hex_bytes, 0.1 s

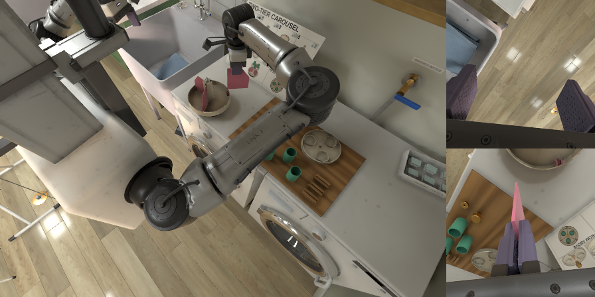R 38 511 594, 0 100 0, -6 1 100, 2. L -369 451 750, 20 98 -7, -35 0 -94, 94. Base. Camera 770, -2 88 47, 100 2 0

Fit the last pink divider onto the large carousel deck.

8B88F47FE7FC801794FFF800800800800800800000800800800
